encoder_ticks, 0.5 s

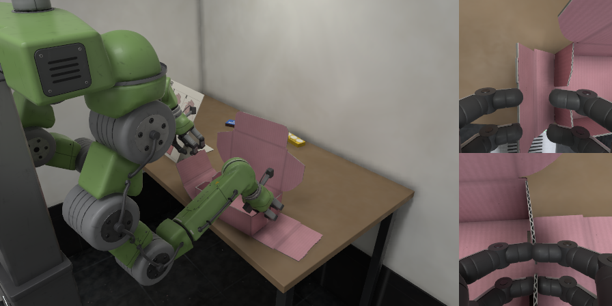R joints -2 -32 45 95 155 84 -114, 514 -181 836, 60 2 -80, 3 -100 0, 0, tips 18 -7 129, 18 4 127, -18 7 131, -18 -7 131. L joints 2 -26 68 81 145 135 -132, 489 146 928, 28 -25 -93, 2 -96 26, 22, tips 19 19 130, 18 -19 130, -18 -20 131, -18 19 130. Torso joints 691. Base. Camera -217 -720 1541, 63 61 -49, 70 -72 0
2021,1685,2560,3124,3814,3009,752,0,18,-7,129,18,4,127,-18,7,131,-18,-7,131,2066,1750,2827,2964,3700,3580,549,22,19,19,130,18,-19,130,-18,-20,131,-18,19,130,691,0,0,2048

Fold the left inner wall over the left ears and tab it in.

2022,1693,2554,3109,3816,3006,750,0,18,7,119,18,-16,115,-18,-16,113,-18,16,113,2127,1772,2860,2889,3692,3656,473,22,19,19,130,18,-20,130,-18,-19,131,-18,19,131,690,0,0,2048
